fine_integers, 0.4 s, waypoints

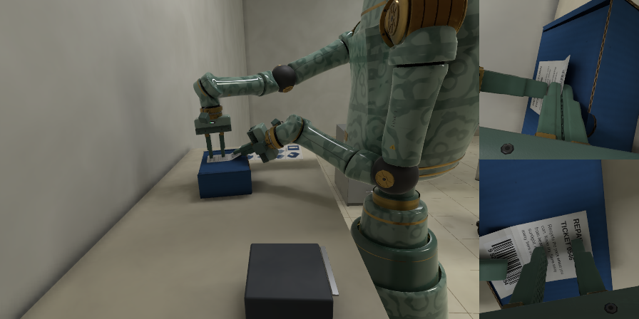R 547 22 92, -3 -1 -100, 96 27 -3, 28. L 480 4 89, 90 -19 -38, -41 -10 -91, 0. Base. Camera 270 866 349, 22 -93 -30, -97 -21 -7
54691,2232,9249,-18891,-24885,317,2762,48043,432,8927,-15399,15697,-12189,25,0,0,0

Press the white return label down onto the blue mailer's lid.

54599,2207,8229,-18878,-24888,258,2762,47999,434,8894,-15418,15716,-12194,9,-6,3,3
